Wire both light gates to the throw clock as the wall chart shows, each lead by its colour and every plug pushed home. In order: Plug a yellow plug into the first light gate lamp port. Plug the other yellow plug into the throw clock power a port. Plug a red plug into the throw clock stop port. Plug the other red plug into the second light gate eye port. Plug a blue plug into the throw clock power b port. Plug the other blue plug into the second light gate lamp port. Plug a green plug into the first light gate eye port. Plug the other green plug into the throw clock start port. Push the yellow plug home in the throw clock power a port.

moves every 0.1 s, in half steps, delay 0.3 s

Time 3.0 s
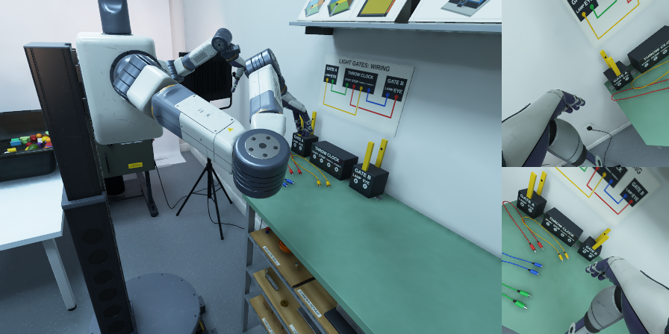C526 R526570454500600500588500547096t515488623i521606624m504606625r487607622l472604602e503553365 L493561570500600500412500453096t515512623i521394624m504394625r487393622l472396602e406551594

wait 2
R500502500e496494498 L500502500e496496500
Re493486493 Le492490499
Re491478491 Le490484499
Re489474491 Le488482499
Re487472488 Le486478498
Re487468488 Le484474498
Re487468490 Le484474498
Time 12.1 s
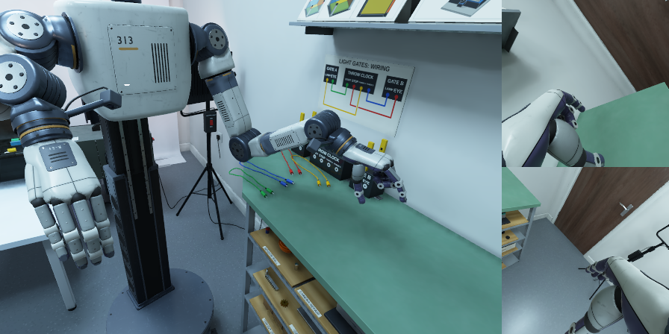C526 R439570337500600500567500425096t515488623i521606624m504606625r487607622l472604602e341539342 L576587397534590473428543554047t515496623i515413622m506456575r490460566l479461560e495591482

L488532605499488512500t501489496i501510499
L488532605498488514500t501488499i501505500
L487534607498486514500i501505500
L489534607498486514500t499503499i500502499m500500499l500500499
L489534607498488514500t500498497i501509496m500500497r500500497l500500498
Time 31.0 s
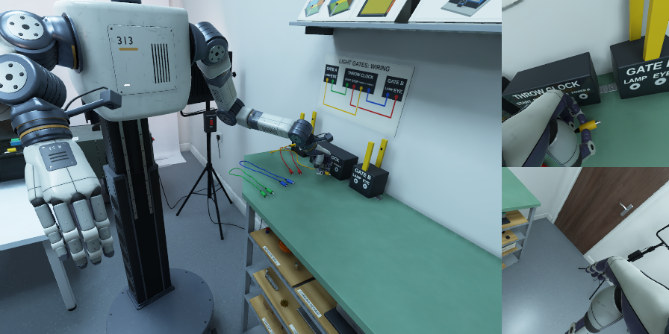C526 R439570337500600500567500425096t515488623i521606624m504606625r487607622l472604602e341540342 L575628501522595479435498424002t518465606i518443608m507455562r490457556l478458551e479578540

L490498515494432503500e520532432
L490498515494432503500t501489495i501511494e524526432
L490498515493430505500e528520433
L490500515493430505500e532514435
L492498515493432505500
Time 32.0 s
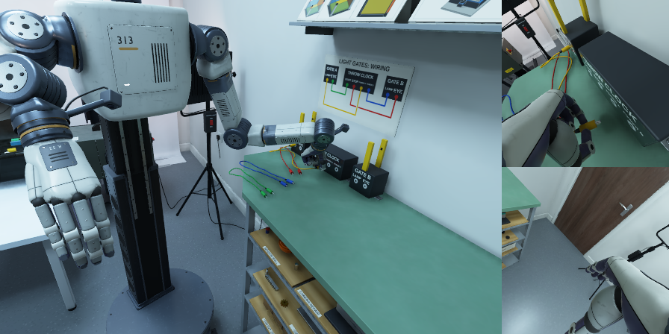C526 R439570337500600500567500425096t515488623i521606624m504606625r487607622l472604602e341539342 L571627510529596499545485412001t518465606i519444608m507455562r490457556l478458551e490591507

L522502515i500505497
hold
Lt501495498
hold
hold
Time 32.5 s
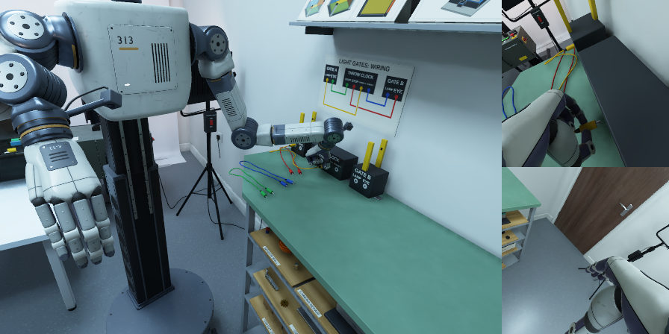C526 R439570337500600500567500425096t515488623i521606624m504606625r487607622l472604602e341539342 L576628514528596500553485417002t517466606i518443608m507455562r490457556l478458550e495589505

L500500500500498500500
L502500500500496502500
L502500500500496502500
L504500500500496500500
L502500502500494500500
L502500502
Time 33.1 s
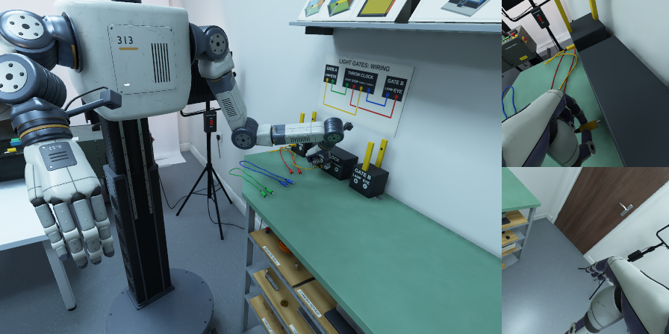C526 R439570337500600500567500425096t515488623i521606624m504606625r487607622l472604602e341539342 L576628514528596501554485417002t518466606i518443608m507455562r490457556l478458550e495589505

L502500502500494502500
hold
L504498500500494502500
L504498502
L507498505
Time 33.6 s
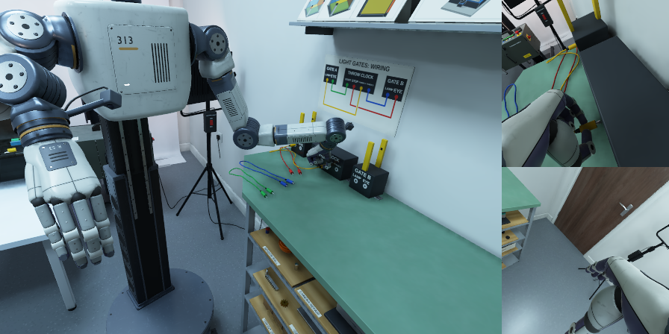C526 R439570337500600500567500425096t515488623i521606624m504606625r487607622l472604602e341539342 L576628515527596502557485419002t518466606i518443608m507455562r490457556l478458550e497589504

L509502505
L513500506
L513500506
Lt502494497
L507500505t502493497i501507496
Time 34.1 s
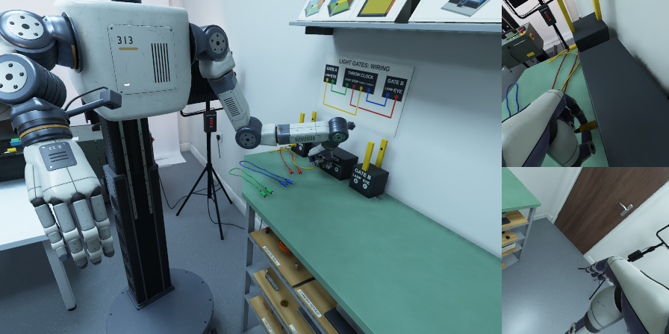C526 R439570337500600500567500425096t515488623i521606624m504606625r487607622l472604602e341539342 L578628515526596502559486421002t518466606i518443608m507455562r490457556l478458550e499588504

Lt503492497i502508496
Lt503491496i502509495
Lt503490496i502510495
L508500503500498498500t504485492i503515491m500500501l501500501
L511500505t504482489i503518488
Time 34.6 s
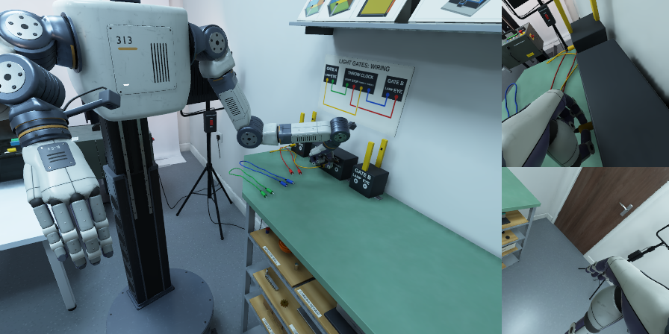C526 R438570337500600500567500425096t515488623i521606624m504606625r487607622l472604602e341539342 L579628516526596502559486421002t517465606i519443608m507455562r490457556l478458550e500587504

L515502508500496500500t504481489
L519500510
L521500511
L523500513500498498500m500500499
L521500511
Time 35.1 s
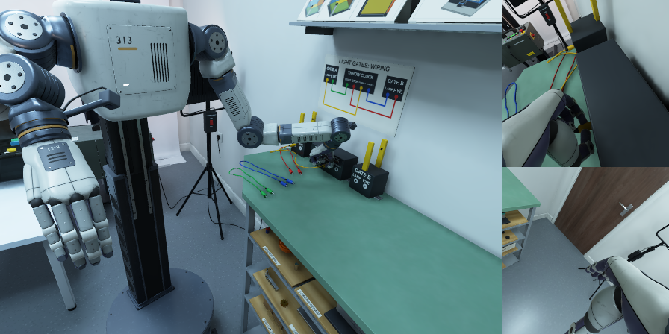C526 R438570337500600500567500425096t515488623i521606624m504606625r487607622l472604602e341539342 L579628516526596503560486422001t516465606i519444608m507455563r490457556l478458551e501587503

L519498508500498498500
hold
hold
hold
L508500503
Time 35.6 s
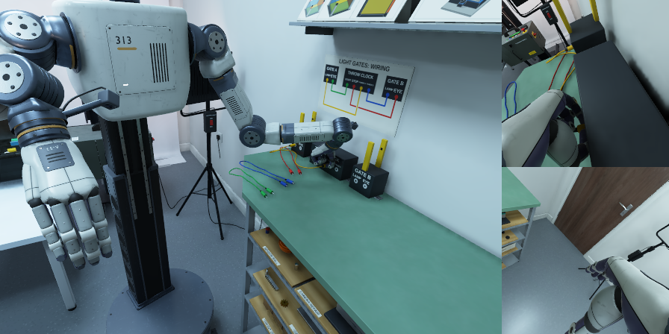C526 R438570337500600500567500425096t515488623i521606624m504606625r487607622l472604602e341539342 L581628517526596503562486423000t514464605i519443608m507455562r490457556l478458551e503586503

L502500500t504486492i502515491e497500508
L502500500t502495498i501505498
Lt499501500i499499500
Lt499504501i499497500
Lt500503500i500497500
Li500498500
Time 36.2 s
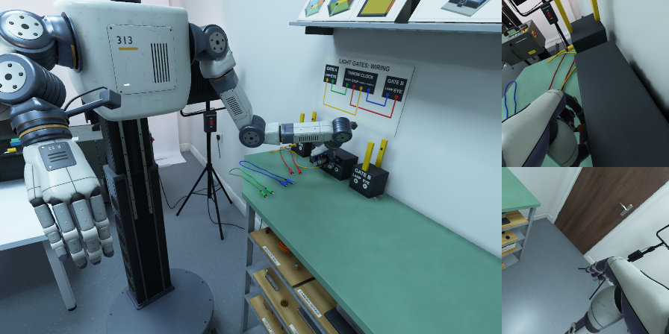C526 R439570337500600500567500425096t515488623i521606624m504606625r487607622l472604602e341539342 L580628517527596503562485423001t514464606i520443608m507455562r490457556l478458551e502586504

L498498500t500499499
L492480497t501499500i500498500m500501502r500501501l500501501
L487464494500504500500t502503500i499495499m500501505r500500503l500500503e491506495
L478462495502518500500i499496499m500501506r500502505l500502505e475512505
L472474501504534500500t502503501m500500506r500501503l500501503
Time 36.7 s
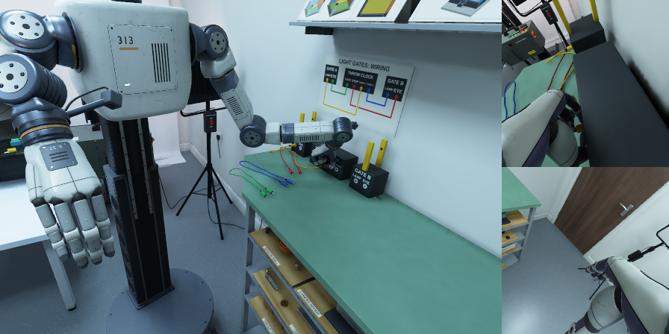C526 R439570337500600500567500425096t515488623i521606624m504606625r487607622l472604602e341539342 L581627517527596503562485423005t514467606i519439609m507455562r490457556l478458551e502586504

L465486508504550498500m500500506r500503504l501502504
L459492509504560496500m500500505r500502504
L456494511504566496500t501501500l501501503
L457494509504568496500r500500502e412494584
L457494509504568496500l500500501e411482586
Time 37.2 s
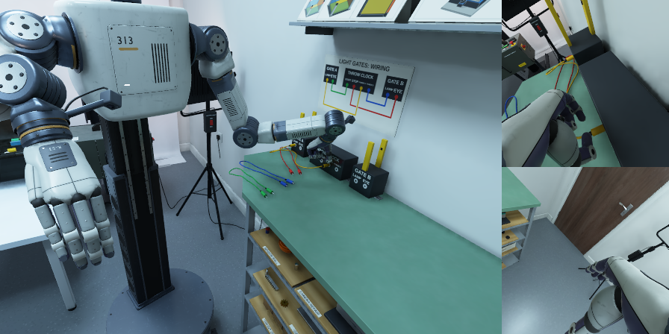C526 R439570337500600500567500425096t515488623i521606624m504606625r487607622l472604602e341540342 L576621517528596500545487412010t516470606i518435608m507456571r490459561l478460556e494589508

L457496509504568496500r500499501e411474586
L458498511504568496500r500499501e412466580
L458502511504568496500e414456580
L458504511504566496500e418446577
L459508509504568496500e421436575
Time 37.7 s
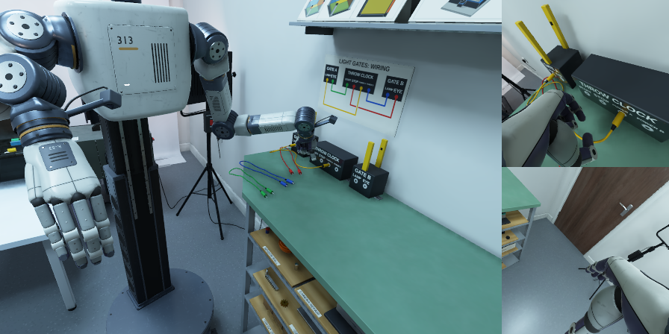C526 R439570337500600500567500425096t515488623i521606624m504606625r487607622l472604602e341539342 L565619518527596488491490401011t517471606i518435608m507456574r490460565l478461559e473587527

L459512509502568496500e427428572
L459514509502568496500e437420571
L458514511504566496500e448416566
L459514509504566496500e452428547
L461514509504564496500e456442531
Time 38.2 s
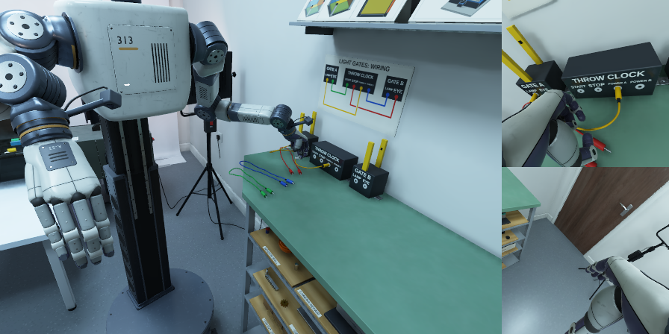C526 R439570337500600500567500425096t515488623i521606624m504606625r487607622l472604602e341540342 L553621520518596478433495426011t517471606i518435608m507456574r490460566l478461559e450570549

L465514510502560496500e467452524
L473510507502546498500e481460522
L481508506502534498500e492470515
L492504503500518498500e497484508
Le498494504
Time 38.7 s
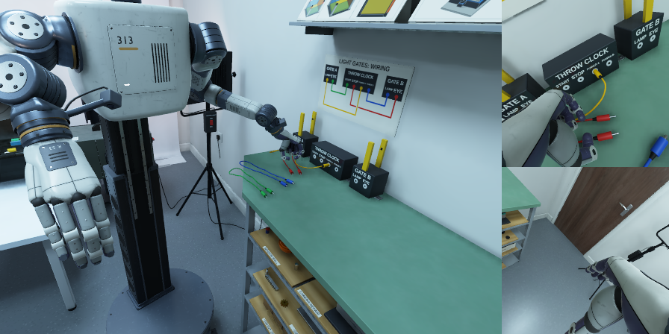C526 R439570337500600500567500425096t515488623i521606624m504606625r487607622l472604602e341540342 L544624522508596475406499466011t517471606i518435608m507456574r490460566l478461559e442557557

L500500500
hold
hold
L504514486e498526482
L505528474500502500500e496550465
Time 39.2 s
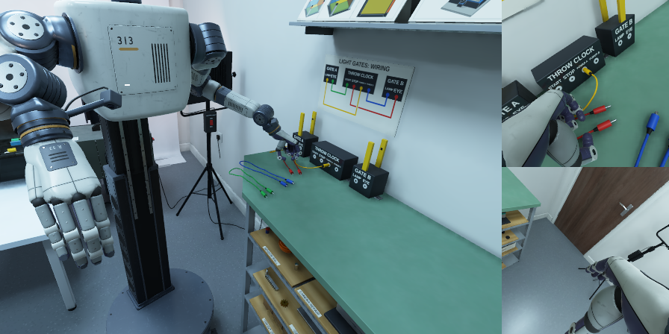C526 R439570337500600500567500425096t515488623i521606624m504606625r487607622l472604602e341540342 L542625523505596474402500481011t517471606i518435608m507456574r490460566l478461559e441553559

L506536468e499554462
L503534474e503540472
L502530484e504526482
L501526494e503516488
L498520500e501510492
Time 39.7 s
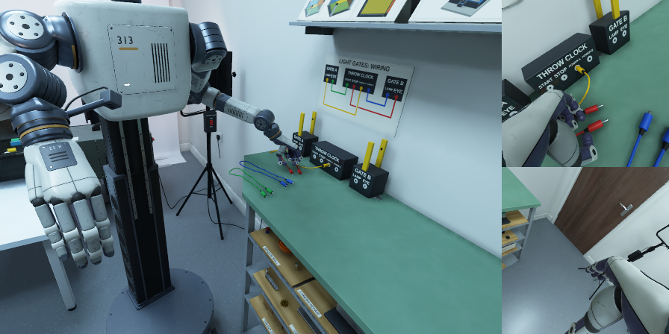C526 R439570337500600500567500425096t515488623i521606624m504606625r487607622l472604602e341540342 L543630518505596474402500482011t517471606i518435608m507456574r490460566l478461559e441560554

L498516502
L496514500
L498510498t500495500i500505500
L500508500
L504504500i500505500
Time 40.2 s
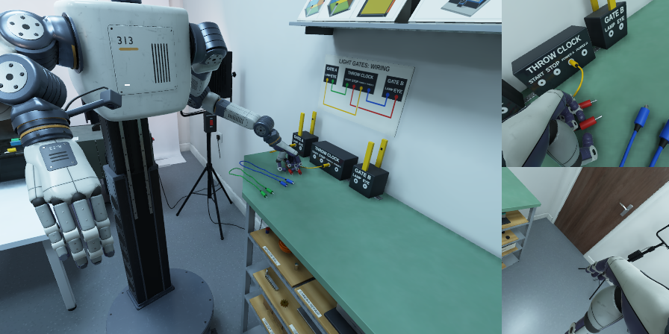C526 R439570337500600500567500425096t515488623i521606624m504606625r487607622l472604602e341540342 L542636517505596474402500482011t517471606i518435608m507456574r490460566l478461559e441564552

L508502503i501505500m499500501
L508502503t500499500i501505500
L506502503t500503500i500501500
Lt500498498i500502498m500500499r500500499
Lt501493496i501506496m500500497r500500497l501499498
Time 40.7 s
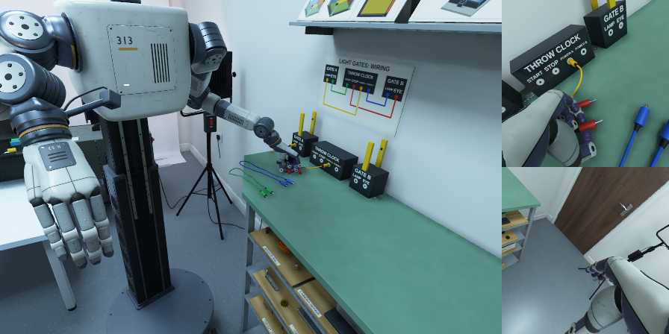C526 R439570337500600500567500425096t515488623i521606624m504606625r487607622l472604602e341540342 L543636517505596474402500482003t518467606i518441608m506456574r490460566l478461559e441565551

Lt501489495i502508495
L500492500t501492497m500500497r500500497l501499497
L500484500t500491497i501510496m500500497r500500497
L500474500t500494498i500507498m500500497l500500498
L500470500t500497499i500504499m500500497r500500497l500500498
